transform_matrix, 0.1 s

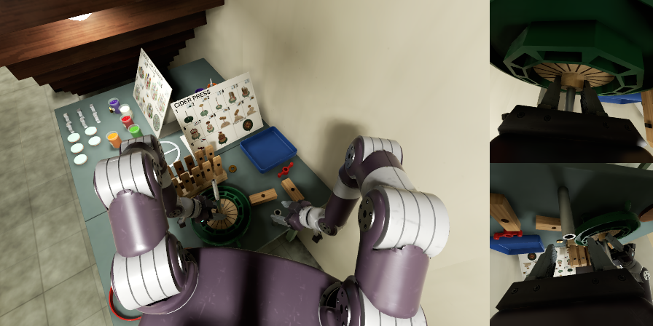R 379 -50 150, 33 62 -71, -88 47 0, 60. L 365 181 78, 33 -61 -72, 87 49 -1, 38. Base. Camera 13 15 974, 56 11 -82, 19 -98 0
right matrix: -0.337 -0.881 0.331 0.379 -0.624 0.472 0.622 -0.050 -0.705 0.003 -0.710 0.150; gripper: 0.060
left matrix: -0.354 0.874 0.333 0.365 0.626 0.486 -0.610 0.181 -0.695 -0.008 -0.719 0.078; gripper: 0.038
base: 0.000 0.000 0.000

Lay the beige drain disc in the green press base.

right matrix: -0.337 -0.881 0.331 0.379 -0.625 0.472 0.622 -0.050 -0.704 0.003 -0.710 0.150
left matrix: -0.354 0.874 0.334 0.365 0.619 0.486 -0.617 0.181 -0.701 -0.011 -0.713 0.077; gripper: 0.070
